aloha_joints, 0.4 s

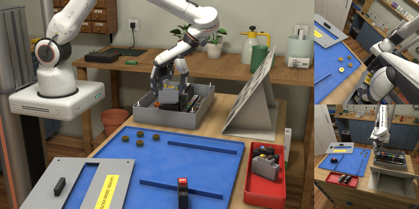R joints -8 33 84 -50 124 129, 543 19 152, 0 -1 -100, -96 -29 1, 45, tips 21 22 176, 22 112 178, 9 64 89, -14 61 79, -31 59 72. Torso joints 578. Base. Camera 951 -1203 599, -32 87 -36, 94 34 -2
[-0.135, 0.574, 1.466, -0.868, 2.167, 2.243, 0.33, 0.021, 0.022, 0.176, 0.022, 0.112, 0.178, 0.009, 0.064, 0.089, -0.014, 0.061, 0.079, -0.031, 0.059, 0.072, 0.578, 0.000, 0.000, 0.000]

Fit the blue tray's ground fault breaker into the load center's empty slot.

[-0.219, 0.579, 1.464, -0.639, 2.165, 2.556, 0.22, 0.024, 0.058, 0.169, 0.026, 0.075, 0.170, 0.009, 0.064, 0.089, -0.015, 0.061, 0.079, -0.031, 0.059, 0.072, 0.578, 0.000, 0.000, 0.000]
